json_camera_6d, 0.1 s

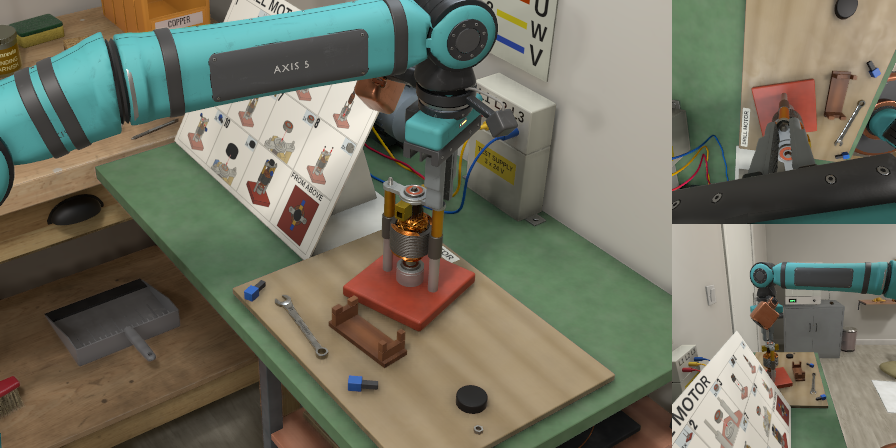R 128 -38 1242, 0 82 57, -55 47 -69, 15. Camera 853, 0 -83 -56
{"arm": {"position": [0.128, -0.038, 1.242], "rotation": [0.838, 0.308, -0.451, -0.546, 0.474, -0.691], "gripper": 0.015}}

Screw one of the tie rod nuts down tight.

{"arm": {"position": [0.128, -0.038, 1.242], "rotation": [0.875, 0.273, -0.400, -0.484, 0.494, -0.722], "gripper": 0.015}}
